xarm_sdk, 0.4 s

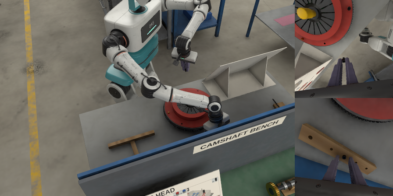R 697 -293 41, 31 -14 -94, 42 91 0, 31. L 368 -1 190, -3 34 -94, -100 -9 0, 11. Base. Camera 768 -1036 1203, -36 55 -75, 86 50 -5
right.set_servo_cartesian([696.6, -293.3, 41.3, 179.8, 19.6, 155.1])
right.set_gripper_position(205)
left.set_servo_cartesian([367.6, -1.1, 190.4, -179.8, 20.0, -84.8])
left.set_gripper_position(70)
base.move(0.0, 0.0, 0.0)

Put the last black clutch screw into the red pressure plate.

right.set_servo_cartesian([696.7, -293.4, 35.4, 179.8, 19.7, 155.1])
right.set_gripper_position(0)
left.set_servo_cartesian([367.4, -1.1, 190.6, -179.8, 20.0, -84.8])
left.set_gripper_position(0)
base.move(-0.1, -0.1, 0.0)
